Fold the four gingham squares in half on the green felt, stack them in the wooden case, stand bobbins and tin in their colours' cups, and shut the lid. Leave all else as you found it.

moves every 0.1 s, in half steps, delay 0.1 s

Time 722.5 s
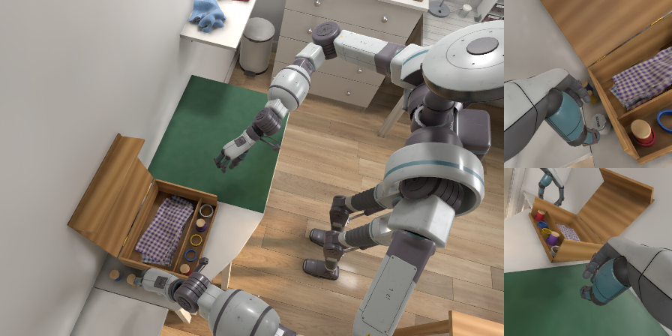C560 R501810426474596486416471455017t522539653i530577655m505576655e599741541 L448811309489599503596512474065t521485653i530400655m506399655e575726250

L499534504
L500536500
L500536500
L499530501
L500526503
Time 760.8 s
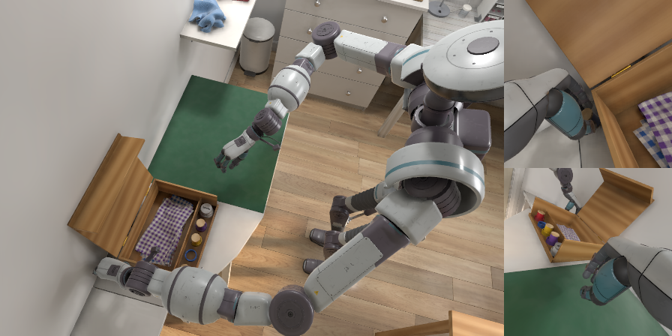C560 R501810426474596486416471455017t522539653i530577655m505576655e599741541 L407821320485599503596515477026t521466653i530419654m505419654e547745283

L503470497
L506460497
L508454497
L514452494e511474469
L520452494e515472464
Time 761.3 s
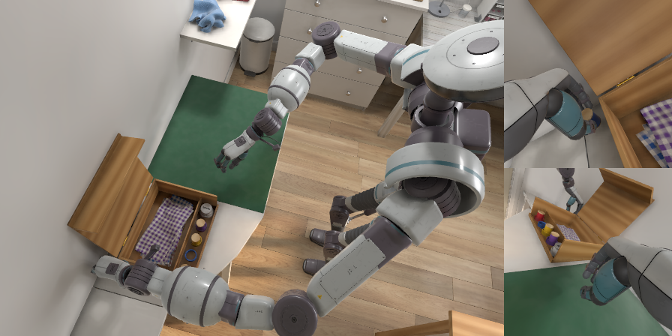C560 R501810426474596486416471455017t522539653i530577655m505576655e599741541 L409812319485599503596515477026t521466653i530419654m505419654e549741278

L528452494
L534452494
L537458491503500500500
L538464492
L542470496
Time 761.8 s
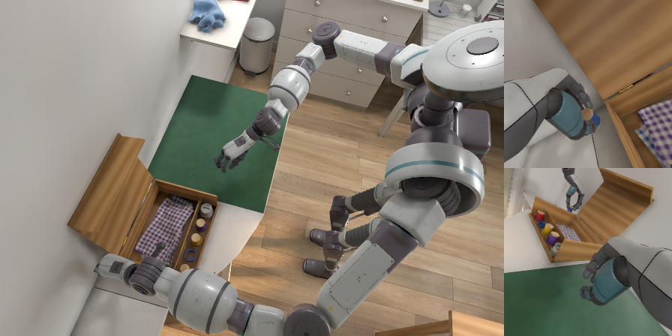C560 R501810426474596486416471455017t522539653i530577655m505576655e599741541 L416800317484599504596516477026t521466653i530419654m505419654e556734267

L544472503500502500500
L547474509
L550478515
L551480519501500501500
L551484519
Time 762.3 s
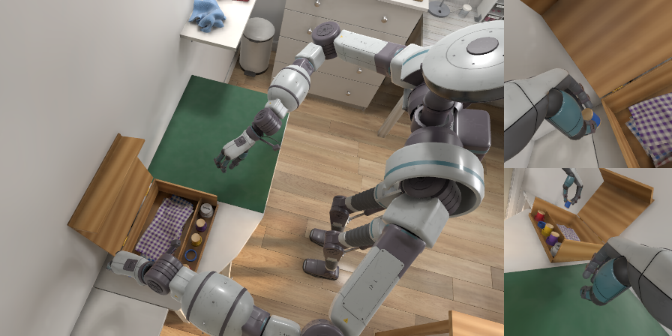C560 R501810426474596486416471455017t522539653i530577655m505576655e599741541 L428793319484599504596517477026t521466653i530419654m505419654e564729258

L550492520t499491498i500505499
L550498520501502501500
L550502523
L550504523
L549504527
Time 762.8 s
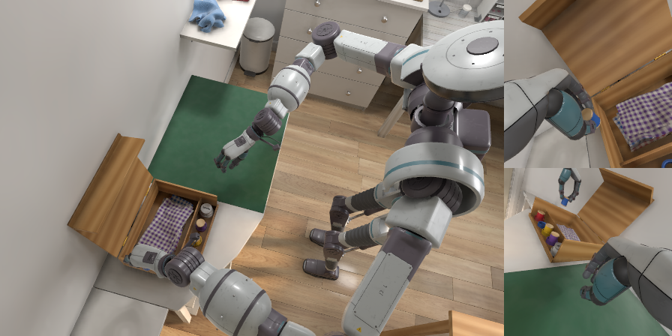C560 R501810426474596486416471455017t522539653i530577655m505576655e599741541 L441792325482598505595519476026t520465653i530419654m505419654e571726253

L549506527e517484486
L549508527
L549508525501502501500
L549514525
L547512523
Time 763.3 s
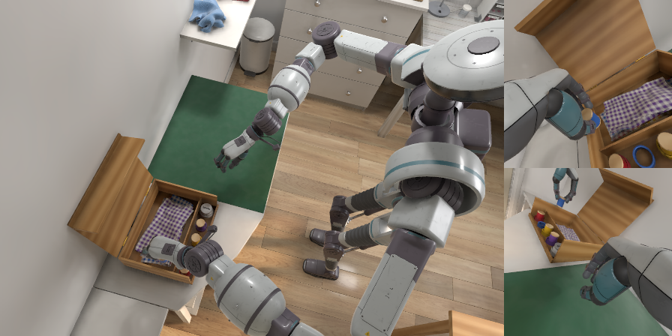C560 R501810426474596486416471455017t522539653i530577655m505576655e599741541 L453794332481598505595520476026t520465653i530419654m505419654e575723249

L547514520
L547520517500500500500
L546526516501500501500
L546530516
L540536513501500501500
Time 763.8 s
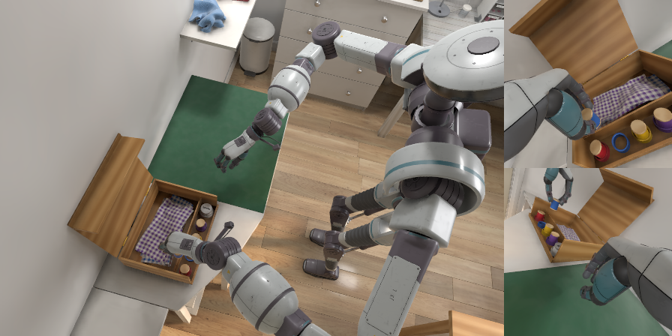C560 R501810426474596486416471455017t522539653i530577655m505576655e599741541 L465798337480598506595521476026t520465653i530419654m505419654e579722247

L533538512
L523544511
L514546508
L506542506
L504536504
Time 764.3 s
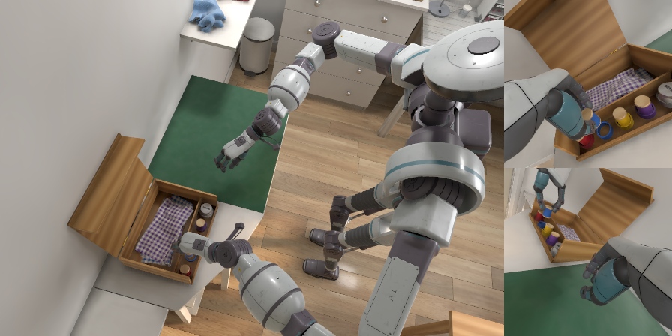C560 R501810426474596486416471455017t522539653i530577655m505576655e599741541 L471809339480598506595521476026t520465653i530419654m505419654e581727247

L501524501
L500516500499500501500
L500508500
hold
Lt501491498
